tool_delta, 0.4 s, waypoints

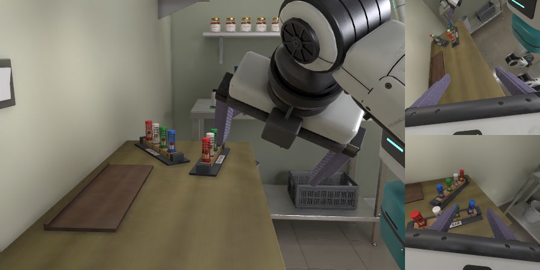R 118 192 1178, -68 52 52, 61 0 79, 80. L 92 137 481, -1 62 78, 90 35 -27, 128. Base. Camera 1196, 0 22 98, 100 0 0

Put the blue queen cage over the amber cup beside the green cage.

R493499464500499500500 L500500500 B500500500
